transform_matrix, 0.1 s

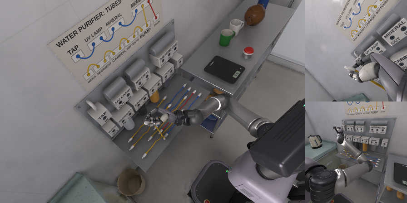R 469 135 1180, 14 97 20, 98 -17 11, 2, tips 12 30 104, 13 53 105, 6 38 55, -8 36 48. Base. Camera 211 270 1786, 43 -31 -85, -75 -65 -15
matrix: -0.143 0.980 0.141 0.469 -0.182 -0.166 0.969 0.135 0.973 0.113 0.202 1.180; gripper: 0.002; thumb: 0.012 0.030 0.104; index: 0.013 0.053 0.105; middle: 0.006 0.038 0.055; ring: -0.008 0.036 0.048
base: 0.000 0.000 0.000

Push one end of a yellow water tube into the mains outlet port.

matrix: -0.140 0.979 0.146 0.469 -0.184 -0.171 0.968 0.135 0.973 0.109 0.204 1.179; gripper: 0.000; thumb: 0.013 0.036 0.102; index: 0.014 0.046 0.103; ring: -0.009 0.036 0.048
